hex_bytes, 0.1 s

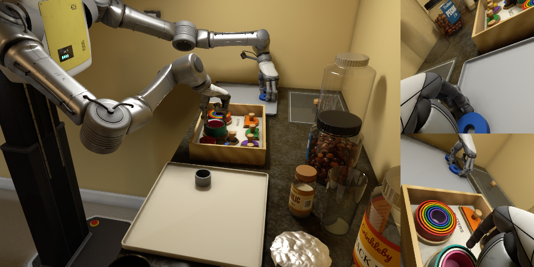R 47 501 1031, 1 100 1, 85 -1 52, 42, tips 12 10 134, 16 90 136, 7 47 73, -11 44 65. L 285 552 1361, 0 100 0, -32 0 95, 52, tips 13 -16 134, 26 -83 136, 7 -84 135, -10 -43 68. Base. Camera 573, -1 48 88, 100 1 0

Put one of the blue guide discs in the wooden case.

7B17C77948008008009FB8008008008008008008008008278008048128137F377E800800800A54800800800800800800800800800800800800800800800
